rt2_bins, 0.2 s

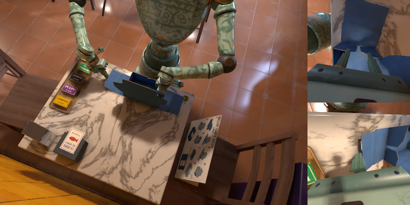R 444 -243 779, 2 47 -88, -12 88 47, 0. L 458 111 824, 0 -1 -100, 100 -3 0, 49. Base. Camera 979 149 1857, -40 -5 -92, -32 94 8

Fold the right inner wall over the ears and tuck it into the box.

0 128 132 137 139 134 115 255 128 128 128 128 128 128 139 128 128 128
